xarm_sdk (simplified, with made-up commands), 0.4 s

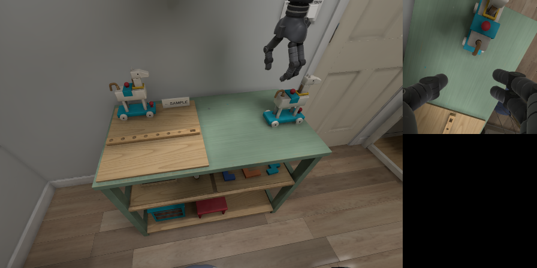R 762 -307 269, -1 0 -100, -90 -44 1, 70, tips 0 -47 175, 15 46 176, -15 46 176. Camera 136 -7 589, 68 -1 -73, -2 -100 0
arm.set_servo_cartesian([762.3, -307.2, 268.8, 179.5, 0.1, -64.0])
arm.set_gripper_position(392)
arm.move_thumb(0.0, -47.1, 175.4)
arm.move_index(15.2, 45.6, 176.3)
arm.move_middle(-15.2, 45.5, 176.2)

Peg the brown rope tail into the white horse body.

finish()
